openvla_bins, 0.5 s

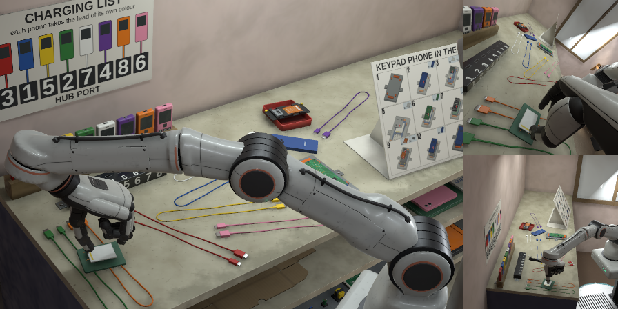R -264 179 1613, -6 82 57, 91 -18 36, 29, tips 21 31 176, 21 101 178, 9 62 106, -14 57 94, -31 55 84. Camera 1139, 8 -82 -57

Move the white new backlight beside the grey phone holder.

123 131 133 128 128 128 54 128 128 128 128 128 128 128 128 128 128 128 128 128 128 128
